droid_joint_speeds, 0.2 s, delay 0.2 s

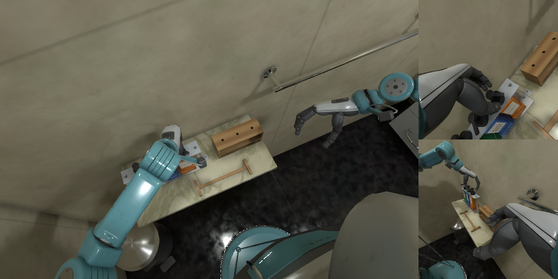R joints 50 82 -72 116 126 -36 -16, 344 -235 191, -34 55 -77, 85 52 0, 66, tips 15 6 124, 21 87 125, 4 88 125. L joints 54 36 -61 110 34 -76 46, 501 119 168, 0 0 -100, -96 29 0, 43, tips 16 -18 124, 21 -76 125, 4 -76 125. Torso joints 375. Base. Camera 192 111 859, 39 -11 -92, -44 -90 -7

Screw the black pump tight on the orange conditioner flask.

[0.00, 0.00, 0.00, 0.00, 0.00, 0.00, 0.01, 0.31, 0.000, 0.000, 0.000, 0.000, 0.000, 0.000, 0.000, 0.000, 0.000, -0.04, 0.00, -0.01, -0.03, -0.04, 0.05, 0.00, 0.55, 0.000, 0.000, 0.000, 0.000, 0.000, 0.000, 0.000, 0.000, 0.000, 0.000, 0.000, 0.000, 0.00]
